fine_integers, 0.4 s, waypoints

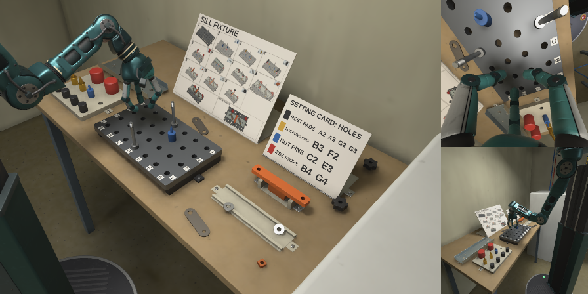R 292 -348 126, -2 -1 -100, 25 97 -2, 36, tips 0 -26 152, 23 13 152, -23 13 152. Base. Camera -673 -492 776, 75 -8 -66, -9 -100 1
29228,-34812,12590,-3954,-30955,259,3578,0,-2597,15230,2257,1303,15203,-2297,1326,15235,0,0,0

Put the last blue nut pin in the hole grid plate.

40454,-24383,11459,-4681,-30876,-139,3626,0,-2573,15245,2281,1286,15198,-2330,1327,15258,5,0,2
